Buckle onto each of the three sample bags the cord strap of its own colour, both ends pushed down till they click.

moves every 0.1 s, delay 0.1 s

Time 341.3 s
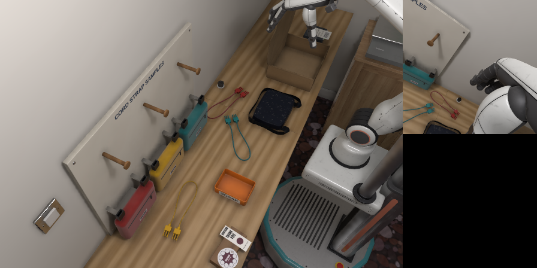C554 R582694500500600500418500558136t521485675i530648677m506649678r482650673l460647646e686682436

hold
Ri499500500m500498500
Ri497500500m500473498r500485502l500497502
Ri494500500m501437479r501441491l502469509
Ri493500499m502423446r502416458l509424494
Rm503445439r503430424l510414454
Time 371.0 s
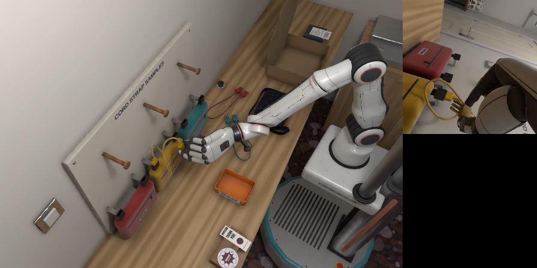C554 R485775438410526535461487409010t521544677i522587678m509564589r485561579l469560572e628683451

R493505535516507513500
R493504534512506510500
R494502528506504506500t502514497
R496502520502502503500
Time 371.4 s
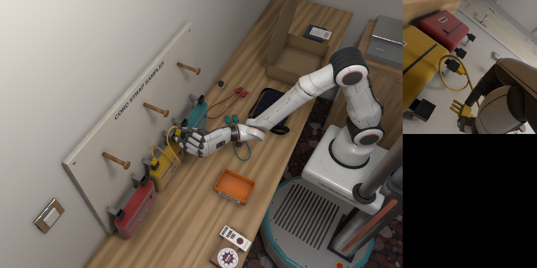C554 R482776453411500546454499411010t521544677i522587678m509564589r485561579l469560572e617688453

R499501509
hold
hold
hold
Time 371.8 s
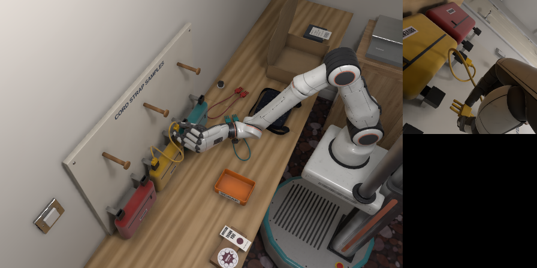C554 R480776459412497547453499412010t522545677i522587678m509564589r485561579l469560572e614690455

hold
hold
R498500504501500499500
R495501506501500497500
R495504506
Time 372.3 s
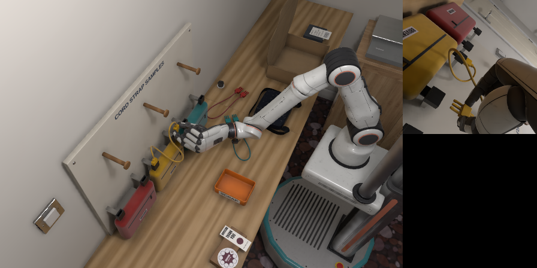C554 R480777459412497548452500412010t522545677i522587678m509564589r485561579l469560572e614690455

R497506503
R499507502
R500506501
R501506501
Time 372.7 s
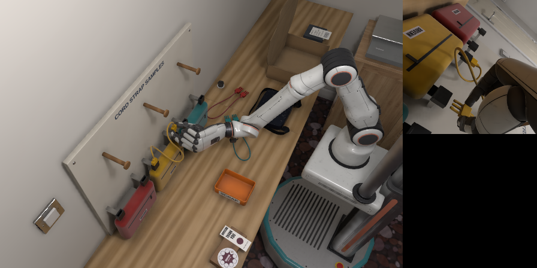C554 R478779461412499547453502412010t522545677i522587678m509564589r485561579l469560572e612691456

R501505500
R501504500
R502503500
hold
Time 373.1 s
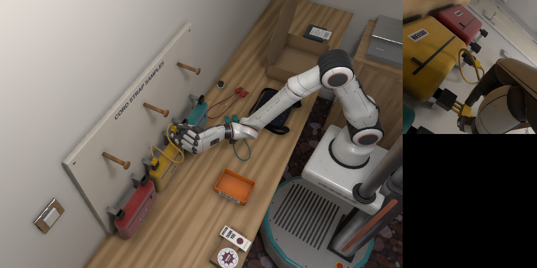C554 R477782461412499548452502412010t522545677i522587678m509564589r485561579l469560572e610693456

hold
hold
R501499500
R501500500t503521494i503480494m500500501r500500501l501499501
R501501501t504530489i505472489
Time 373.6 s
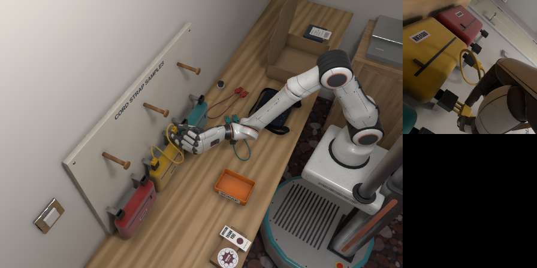C554 R478783461412499548452502412010t522545677i522587678m509564589r485561579l469560572e609693456

R501503501i505471489l501500500
R502506502t504531489i505470489r500500499
R502510503t504530489m500500499
R502512504
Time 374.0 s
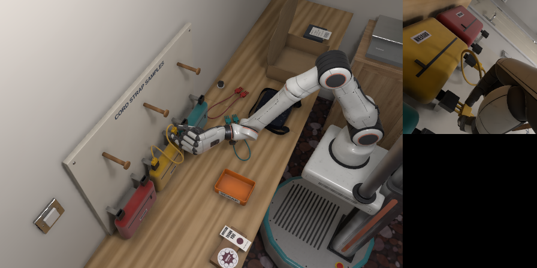C554 R478784461412498547453501412009t521546676i522587678m509564590r486561580l469559573e608694456

R502513504
hold
hold
hold
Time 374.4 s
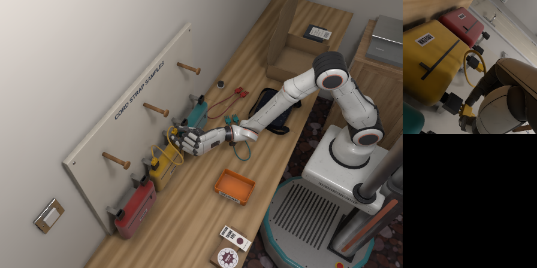C554 R478786461412497547453501412008t519547676i522588678m510564589r486561580l469559572e606695456

Rt507528490r500501499
R501503503t504515496i503484495
R500499501t499500500i500499500r500499500
R500496500t500499500i500501500r500499500
R500495500t500499500i500502500
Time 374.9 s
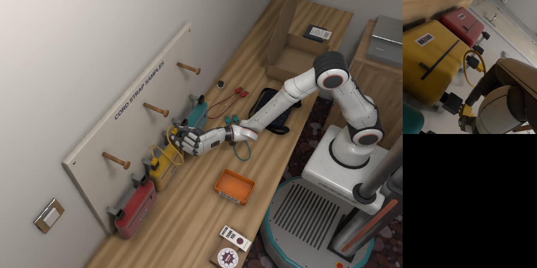C554 R478786461412498547453501412010t520546676i522589679m510564589r486561580l469560572e607695456

R499491501t500499500i500502500
R499487502499500500500t500498500i500502500
R500489502t499496499i499503499
R501495501t500498500
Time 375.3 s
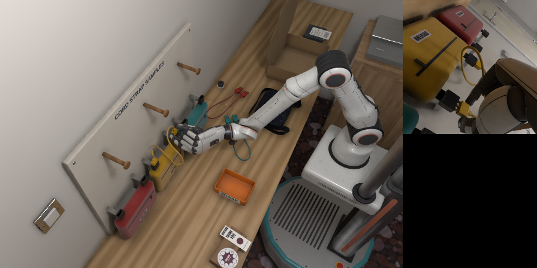C554 R477783461412499547453501412013t520543677i522592679m510564589r486560580l469560572e609693456

Rt501499500i500501500m500498506r500499505l501498504
Rt501500500m500499506r500498505l500498504
Rt501499500i500499500m499499511r500496506l501497508
R501497500t501504500i500494499m499500512r500498510l501498509
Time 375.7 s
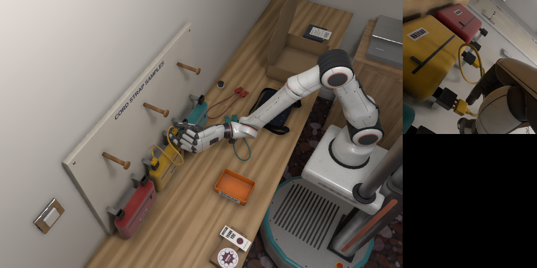C554 R477782461412499547453501412016t520541676i521594678m510562593r486559584l469558576e610693456

R501493501499499500500i500494500
R500491501m500500505
R501494501t500503500i500495500
R501497501t501503501i501494500
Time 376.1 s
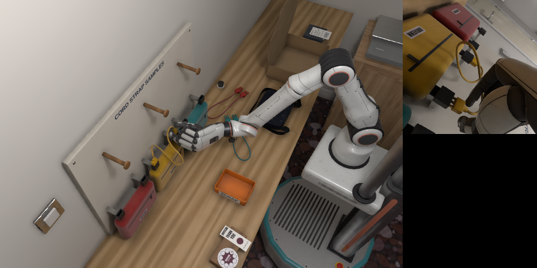C554 R476780461412500547453500412009t521545676i522589678m509562605r486557593l470556584e611692456

Ri501494500
Rt500504500i501494500
Rt500506500i501494500
R501500500t500506500i501494500
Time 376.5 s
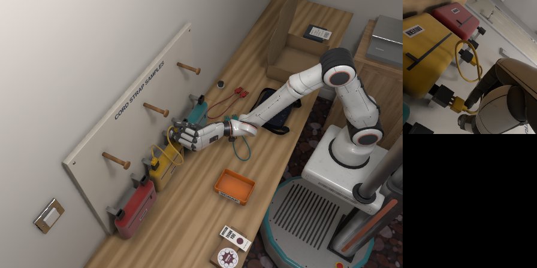C554 R476779462412500547453500412003t522548677i523582679m509562605r486557594l470556585e612692456

R501501500t500505500i501494500
R502503500t501507498i501492498
R503507502t502520494i503479493m500500497r500501497l500500497
R503510503t504532488i506468486m500499495r500500496l501500496
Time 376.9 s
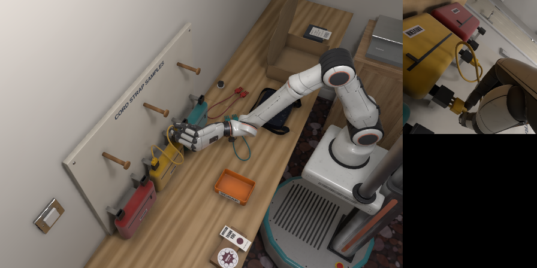C554 R476780461412499547453500412000t520552677i523579680m509562605r486557594l470556585e611692456

R503513504t506538484i507462482r500500496
R504516504m500500495r500500496l501501496
R505519506m500500495r500500496
R505522507r500501496l501501497
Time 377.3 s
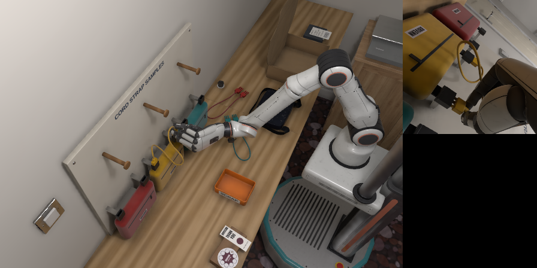C554 R476781462411498546454499411000t517556676i523579679m509561600r486557589l470556580e609693457

R505525507m500500496r500501496l500501497
R504521507m500500496r500501496l500501497
hold
Rt509533486m500501496r499501497l500501497
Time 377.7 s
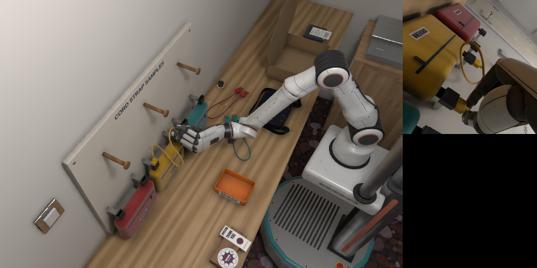C554 R477783462411496545455498411000t516557676i522580680m509561594r486558584l470558576e607695458

hold
hold
R503513503m500502498r500502498l500501499
R501506500
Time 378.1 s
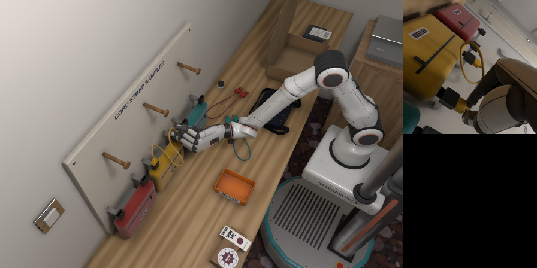C554 R477783462411497545455498411000t516557676i522581680m509563590r486559581l469559573e607695458

R501501499
R500497498
R500496498
R501496499
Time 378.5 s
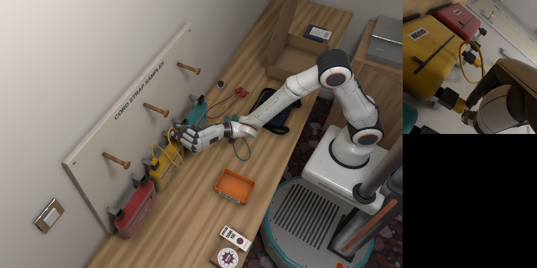C554 R476782462412500547453499412000t518557676i523579680m509564589r486560580l469560572e609693457

hold
hold
R502497499t507529488i506466485m500499501r499501501l501500501
R504497498t505510495i502486493m500497505r500499502l500500503
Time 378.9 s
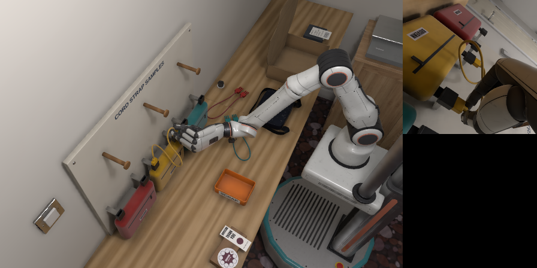C554 R476782462412500547453500412000t518556676i524578679m509564589r486560580l469560572e610693457

R513496493500500500500t504489500i499510499m500499509r500498507l502496507
R524494488499500499500t503482500i498519499m500499509r500497512l501496510
R542495482495499496500t501481501i498520500
R550494484490499494500t500488501i499512500m500500503r500499506l500499505
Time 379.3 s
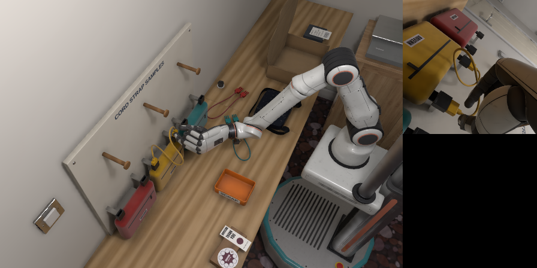C554 R483781458411502546454500411012t522543676i522590678m509562599r486557590l470556581e613690455

R550498497485500491500t500497500i500502500m500500503
R544503512482502488500m500500503r500500501
R535506525481504487500m499500503
R528507533481505486500m499500503
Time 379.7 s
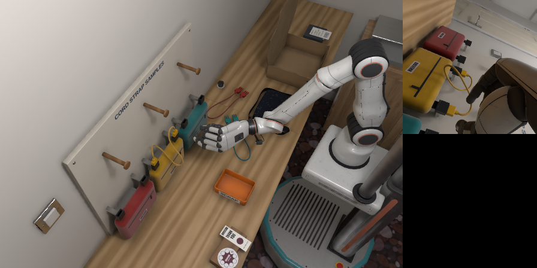C554 R503782459414525544452487413022t522536676i522597678m509562602r486557593l470555584e632682455

R522508538481506486500m500500503
R519508541481507486500
R517509542482508486500
R516509542483508486500
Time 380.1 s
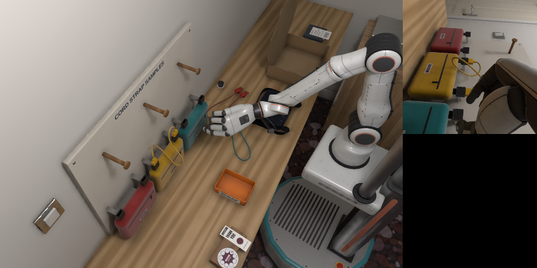C554 R513787474425554539441475423021t522537676i522597678m509562605r486557593l470555584e643679458

R516508540483509486500
R516509540484510486500
R516510541485510485500
R516512542485511485500
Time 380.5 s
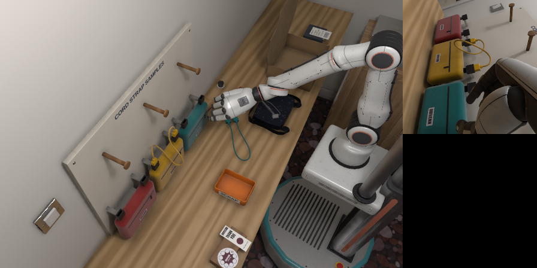C554 R520793491444577531427471438021t522537676i522597678m509562605r486557593l470555584e645678461

R515514540485511485500
R515518537485511485500
R514522535486512485500
R514527532487512484500
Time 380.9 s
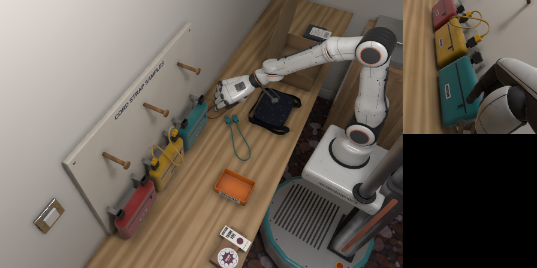C554 R528801508467593519412478457021t522537676i522597678m509562605r486557593l470555584e641680467

R515533528487511484500
R515538524488510485500
R509538519491509487500
R503534515494507490500
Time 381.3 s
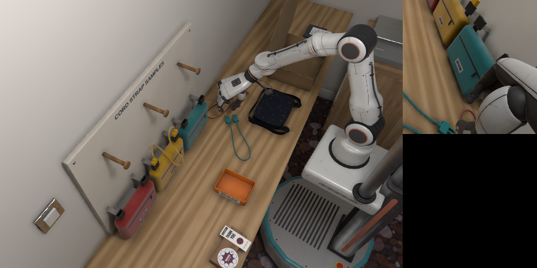C554 R535817519492600503404493475021t522537676i522597678m509562605r486557593l470555584e631686478

R499525510498503494500
R499516507500501497500
R500507504
hold
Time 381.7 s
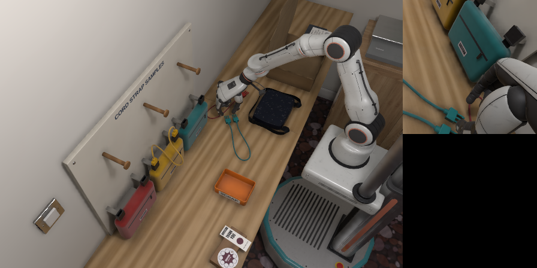C554 R535827524501600499402501479021t522537676i522597678m509562605r486557593l470555584e623692486

hold
hold
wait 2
R500499499
hold
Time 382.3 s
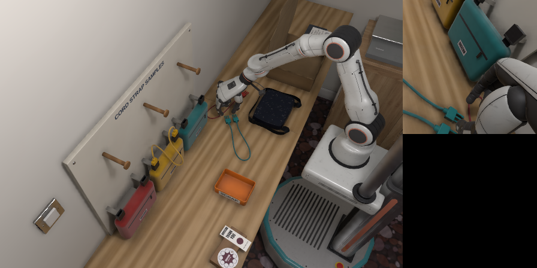C554 R535827524501600499402500479021t522537676i522597678m509562605r486557593l470555584e623692486

R500499499
hold
hold
hold
R499507491
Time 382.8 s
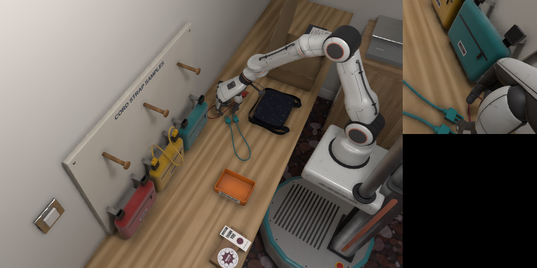C554 R535827524501600499402500479021t522537676i522597678m509562605r486557593l470555584e623692486

R497514484
R497515487
R499510496
R501508500
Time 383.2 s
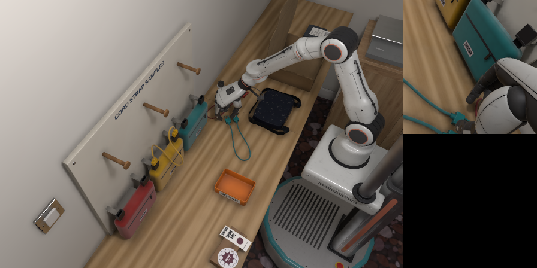C554 R533832519501600500402501479021t522537676i522597678m509562605r486557593l470555584e620693486

R502508500
R504507501
R507506501
R508506501
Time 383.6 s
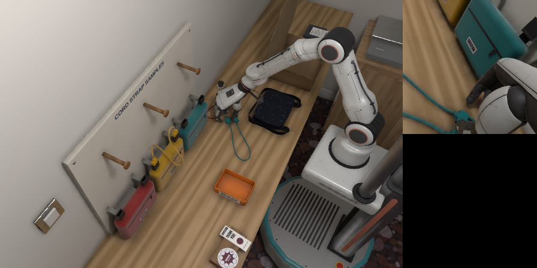C554 R534836519501600499402501479021t522537676i522597678m509562605r486557593l470555584e619695487

R507507501
R504504501
hold
R502502500
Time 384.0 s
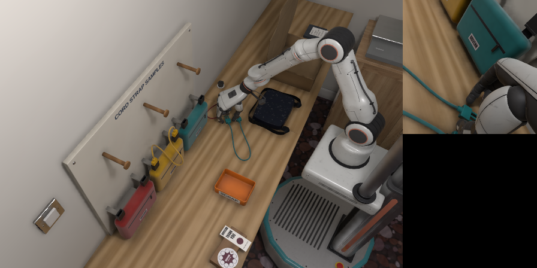C554 R536838520500600499402500479021t522537676i522597678m509562605r486557593l470555584e619695488

Ri499499500
hold
Ri499498500
hold
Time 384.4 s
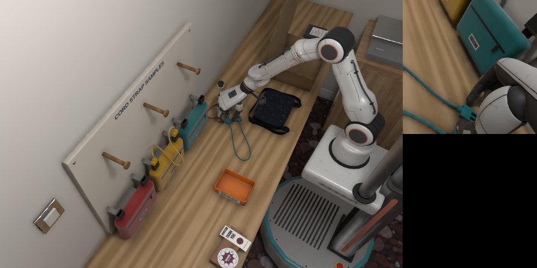C554 R536838520500600499402500479021t522537676i521597678m509562605r486557593l470555584e619695488

Rt500501501i500497500
Rt500503501i500494500
Rt500504500
Rt499506500i500493500
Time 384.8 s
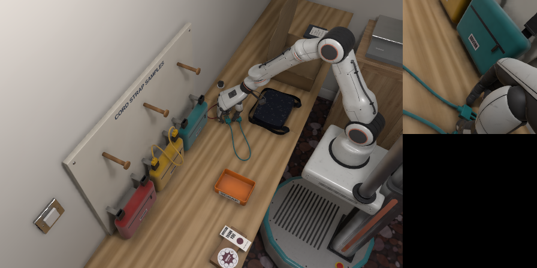C554 R536838520500600499402500479020t522538677i521596678m509562605r486557593l470555584e619695488

R501502499t499506500i500493500
Ri501492500
Rt500505500i501491499
Rt500506500i501490499
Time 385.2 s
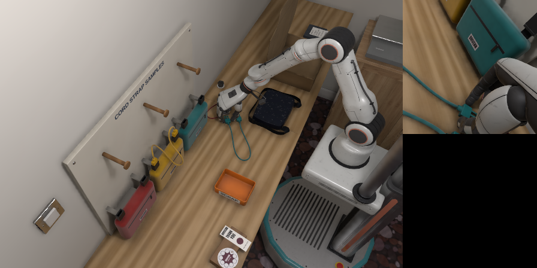C554 R536838520500600499402499479012t521544677i521591679m509562605r486557593l470555584e619695488

Rt500504499i501493498
Rt501508497i502488496m500500497r500500497l501501498
Rt501513496i502484495m500499495r500500496l501501496
Rt501514496r500500496
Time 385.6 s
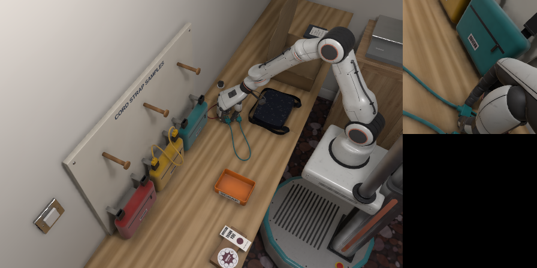C554 R536838520500600499402500479009t521544677i522588679m509562604r486557592l470556583e619695488

Ri502485496m500500495r500500496l501501496
Rm500500495r500500496l501501496
Rr500501496
Rm500500496r500501496l500501497
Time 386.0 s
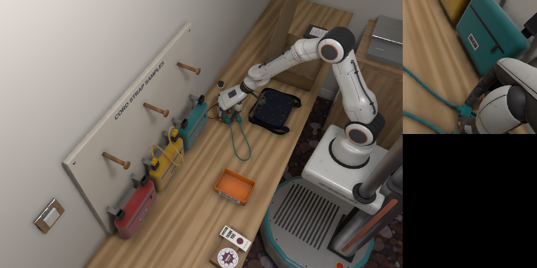C554 R536838520500600499402500479009t521545677i522588679m509562597r486557586l470557578e619695488

Rm500500496r500501496l500501497
hold
Rt502513496m500500496r499501497l500501497
hold
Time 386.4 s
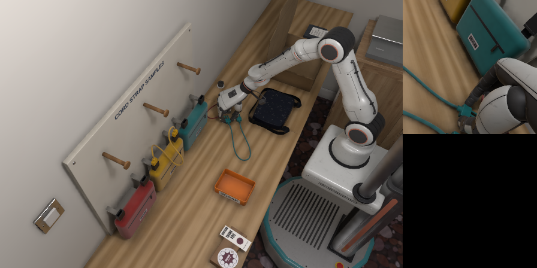C554 R536838520500600499402500479009t521545677i522588679m510562593r486558582l470558575e619695488

Rm500501497r499502498l500501498
hold
Rm499502498r500502499
R502500499
R504489499500500501500
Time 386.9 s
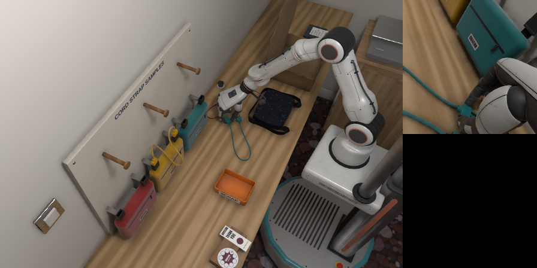C554 R536838520500600499402500479010t522545676i522588679m509564589r486560580l469559572e619695488

R505475499500501503500
R504456501498502507500
R503445503495503511500
R505440505493504515500
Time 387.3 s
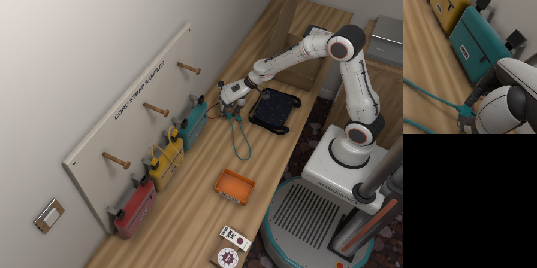C554 R537824520492600498402492482010t522545676i522587679m509564589r486561580l469559572e625690485

R508443506491505518500
R509447507490506521500
R510450507490506522500
R509455506491506522500
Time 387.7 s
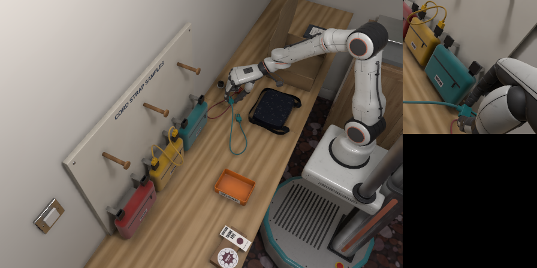C554 R538800522464593488407463492010t522545676i522587679m509564589r486561580l469559572e638683479

R509457506492506522500
R510459505492506522500
R510460504493507523500
R509461504494507523500
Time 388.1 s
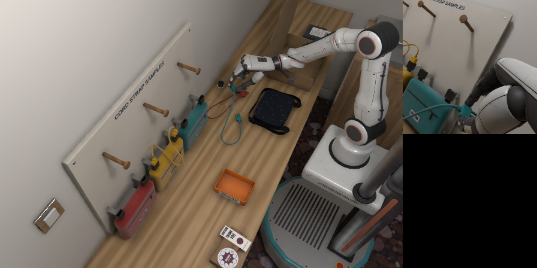C554 R541780525435574483424435506010t522545676i522587679m509564589r486561580l469559572e645681477

R509461504494508522500
R509462503494508522500
R509461502495509523500
R507462502495510522500
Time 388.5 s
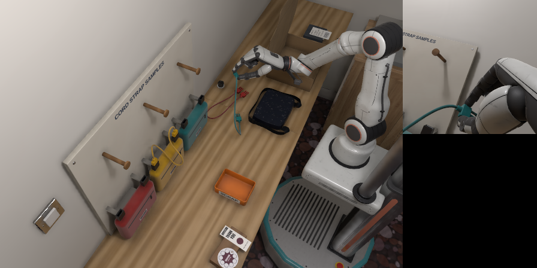C554 R544761527413548489451415520010t522545676i522587679m509564589r486561580l469559572e648680475

R505460503495510522500
R503459505496511522500
R500459507496512522500
R497459507495514521500
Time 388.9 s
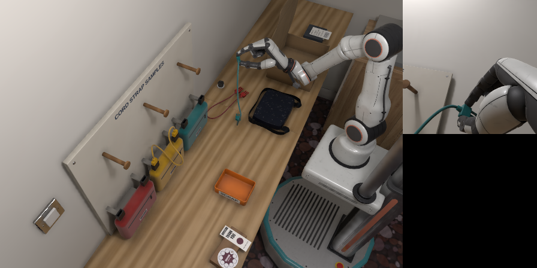C554 R545742529402518503483407532010t522545676i522587679m509564589r486561580l469559572e648680472

R495460507495515519500
R495459504494515518500
R497460501492515518500
R500462495490516517500
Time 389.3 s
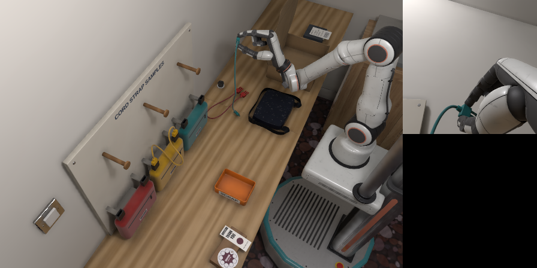C554 R543724533403493524516410540010t522545676i522587679m509564589r486561580l469559572e647679466

R503465489489516516500
R507466480487514515500
R510469472485512514500
R512474464483509513500
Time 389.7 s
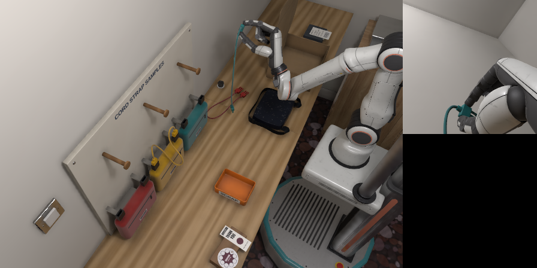C554 R546708528414480547544424548010t522545676i522587679m509564589r486561580l469559572e653677457

R513480459482506511500
R512487456481502510500
R510497455480498509500
R505510457479495507500
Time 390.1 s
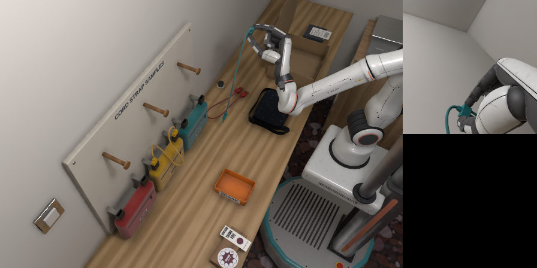C554 R552701511422482559559448562010t522545676i522587679m509564589r486561580l469559572e669677453

R501523461478493506500
R497536469479493506500
R494547476479493506500
R490554484480494505500
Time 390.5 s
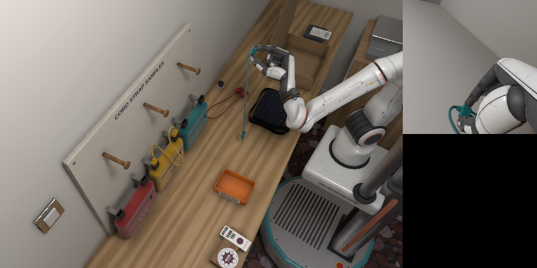C554 R553714495418493557557477579010t522545676i522587679m509564589r486561580l469559572e673678456

R487555492484495504500
R483558498488496503500
R482556504494497501500
R483557508497497499500
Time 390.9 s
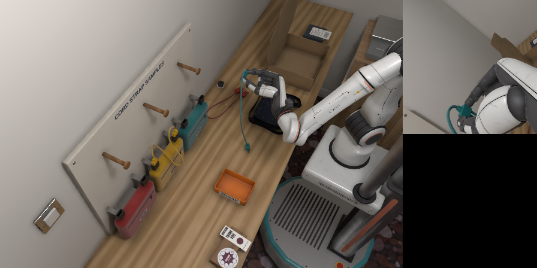C554 R546738492415499553553497585010t522545676i522587679m509564589r486561580l469559572e661677453

R485557512499497499500
R485557514499497499500
R484555514499497499500
R484549513
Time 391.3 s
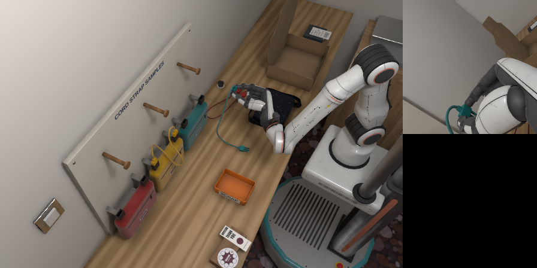C554 R539763497413499549549498587010t522545676i522587679m509564589r486561580l469559572e635681448

R484542511499498499500
R487531507499498499500
R491521505499498499500
R496511503
